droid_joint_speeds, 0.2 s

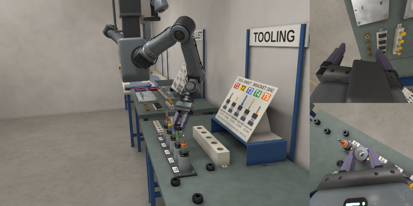R joints -40 128 -6 132 -70 1 102, 160 -516 1021, -47 -40 -79, -64 77 0, 40. L joints 45 143 -74 131 -56 16 154, 100 581 1108, 0 0 -100, 91 -41 0, 94. Torso joints 508. Base. Camera -149 -1667 1446, 16 96 -25, 98 -18 -5

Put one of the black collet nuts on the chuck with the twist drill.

[-0.44, -0.05, 0.20, -0.17, 0.10, -0.15, 0.05, 0.99, 0.00, 0.00, 0.00, 0.00, 0.00, 0.00, 0.00, 0.00, 0.000, 0.000, 0.000, 0.00]
